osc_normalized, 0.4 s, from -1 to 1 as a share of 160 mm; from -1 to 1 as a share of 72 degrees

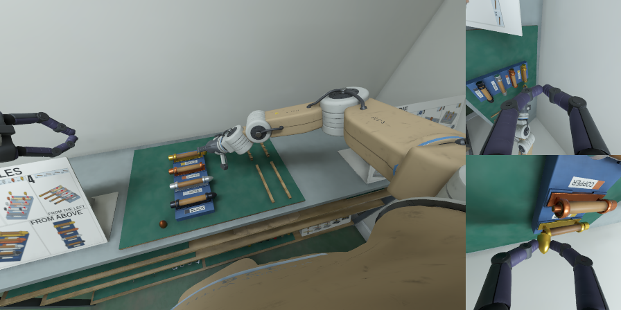R 564 -140 899, 66 30 -69, -5 93 36, 15, tips 0 -15 145, 0 17 146. L 521 182 1144, 58 -50 -65, 74 -2 67, 0, tips 0 6 147, 0 -8 147. Base. Head -26 49. Camera 90 -33 1411, 59 -29 -75, -44 -90 0

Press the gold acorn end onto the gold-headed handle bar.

[0.037, -0.038, -0.032, 0.364, 0.249, -0.278, 0.99, 0.000, 0.000, 0.000, 0.000, 0.000, 0.000, 0.352, -0.551, -0.012, 0.023, -0.056, -0.006, 1.00, 0.000, -0.020, -0.010, 0.000, 0.019, -0.009, 0.000, 0.000, 0.000, 0.000, 0.000]
